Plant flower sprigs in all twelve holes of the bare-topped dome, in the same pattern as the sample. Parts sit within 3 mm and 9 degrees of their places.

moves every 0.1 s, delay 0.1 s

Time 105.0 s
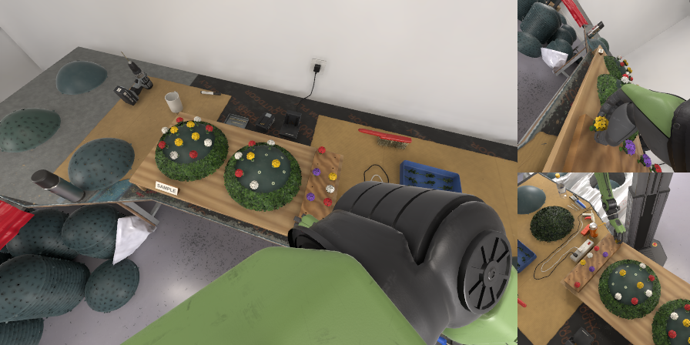C560 R544697304502592540413482546023t514527625i524565626m507565626r490540566e596604236 E467560

hold
Rr500500498
hold
Rt500502500
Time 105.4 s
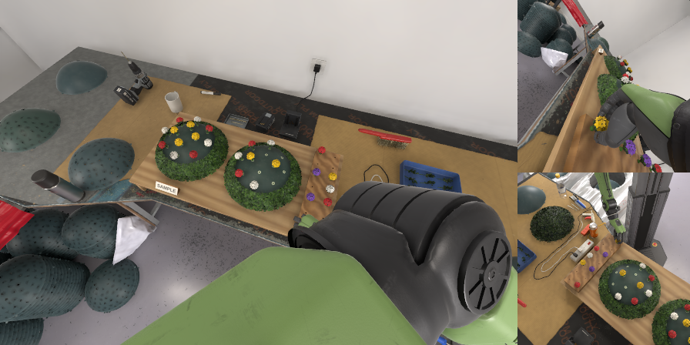C560 R544698304502591540413482546023t515526624i524565626m507564625r490540565e596605235 E467560

hold
R500499500
R500493500500498500500
R500487501500496500500
R496480506499495499500
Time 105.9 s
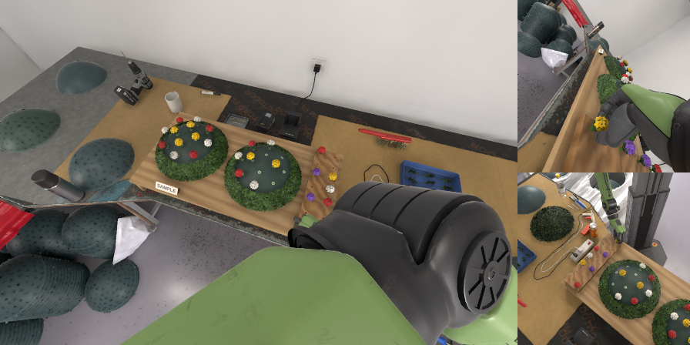C560 R544697304502592540413482546023t515526624i524565626m507564625r490540564e597604236 E467560

R489475512500495498500
R478474521502498498500
R470475530503501498500
R465477535505503499500
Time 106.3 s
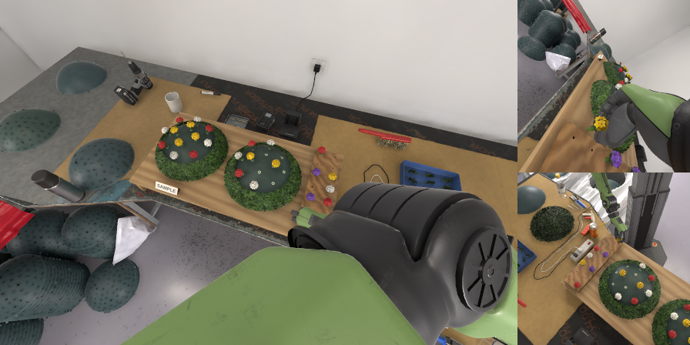C560 R541688307501591541410484540023t515526624i524565626m507564625r490540564e601600241 E467560

R464478536507504499500
R463481537508505499500
R463483537508505499500
R462484538507505499500
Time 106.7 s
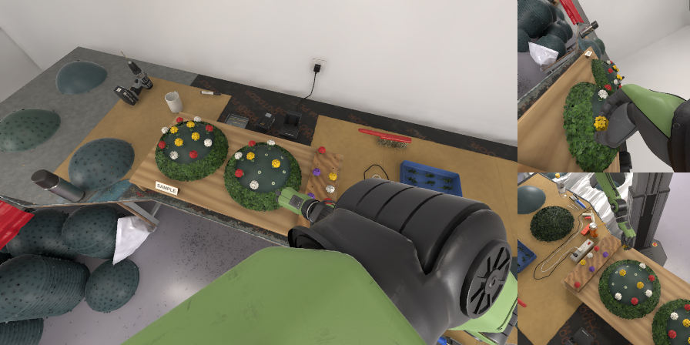C560 R525678324506587549412482543023t515526624i524565626m507564625r490540564e593611245 E467560

R462486539506505499500
R464489538504504499500
R467492536503503498500
R474497530502502498500
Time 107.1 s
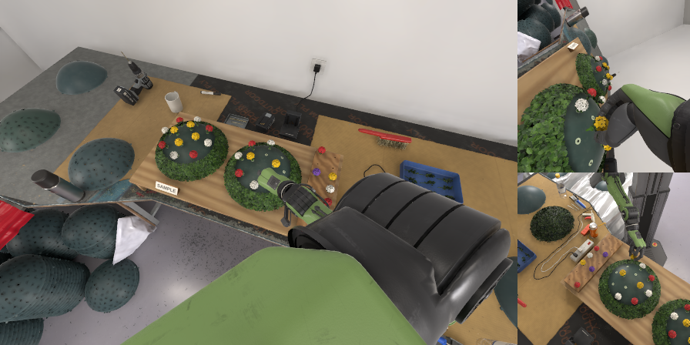C560 R510672341511583555415479548023t515526624i524565626m507564625r490540564e574625249 E467560

R481502524
R489507515501500499500
R496508508
R499506502500500500500
